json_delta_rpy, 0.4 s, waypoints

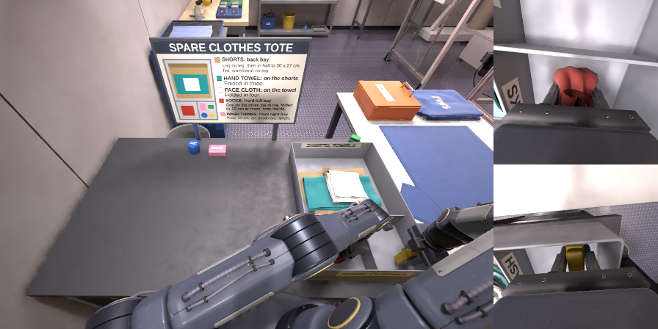R 291 -526 62, 0 0 -100, -100 0 0, 30. L 334 -336 28, 0 0 -100, -100 0 0, 51. Base. Head 0 49. Camera 50 -4 785, 66 0 -75, 0 -100 0

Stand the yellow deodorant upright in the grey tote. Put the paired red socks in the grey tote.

{"right": {"position": {"x": 0.0, "y": 0.1, "z": 0.4}, "rotation": {"roll": -0.1, "pitch": 0.0, "yaw": 0.0}, "grip": 0.26}, "left": {"position": {"x": -0.1, "y": -0.1, "z": 0.1}, "grip": 0.91}, "base": {"forward": 0.0, "left": -0.2, "turn_left": 0.0}, "head": {"pan": 0.1, "tilt": -0.1}}
